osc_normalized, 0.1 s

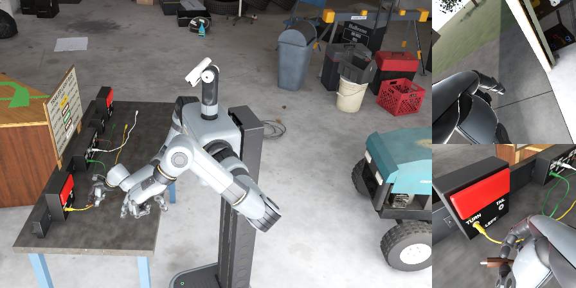R 549 -119 985, 50 31 -81, 15 -95 -27, 0, tips 16 33 108, 25 55 109, 6 45 63, -14 43 57. L 401 455 1426, 0 0 -100, -100 0 0, 71, tips 17 13 122, 29 -105 124, 6 -44 75, -13 -40 67. Base. Camera 515 1303 2251, -29 -77 -57, -94 34 3

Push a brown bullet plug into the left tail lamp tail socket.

[0.003, -0.065, 0.003, 0.025, -0.007, -0.103, 1.00, 0.000, 0.000, 0.000, 0.000, 0.000, 0.000, 0.000, 0.000, 0.000, 0.000, 0.000, 0.000, 0.000, 0.000, 0.000, 0.000, 0.000, 0.000, -0.48, 0.000, 0.000, 0.000, 0.000, 0.000, 0.000, 0.000, 0.000, 0.000, 0.000, 0.000, 0.000, 0.000, 0.000, 0.000]
